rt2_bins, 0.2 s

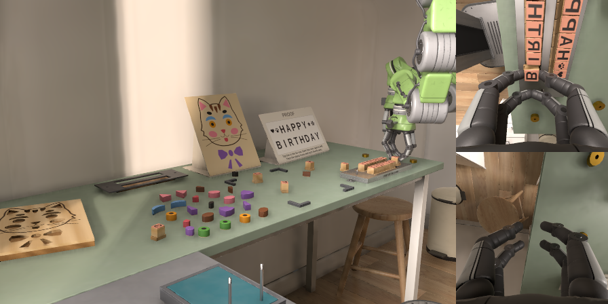R 398 -367 849, 0 0 -100, -5 100 0, 27, tips 19 -22 146, 18 22 147, -18 21 147, -18 -22 147. L 272 -111 810, 0 0 -100, 99 -14 0, 17, tips 19 15 146, 18 -18 146, -18 -5 142, -18 5 142. Base. Camera -296 1433 1170, 65 -73 -22, -75 -66 0

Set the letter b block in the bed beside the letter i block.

0 128 128 128 128 128 128 200 128 128 128 128 128 128 128 128 128 128 128 128 130 130 127 128 131 128 249 128 128 128 128 128 128 128 128 128 128 128 128 128 128 128
